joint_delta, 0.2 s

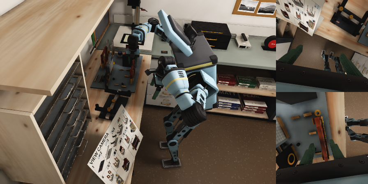R joints 123 54 -101 116 99 -88 159, 422 -253 178, 0 0 -100, -99 15 0, 44. L joints 144 68 -83 132 115 -105 67, 317 289 353, 26 0 -97, 0 -100 0, 110. Torso joints 477. Base. Camera 476 1190 1175, -6 -73 -68, -100 4 3

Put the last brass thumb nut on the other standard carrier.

R520506502472527480407500 L495500497501497503500500 T502 B500500500
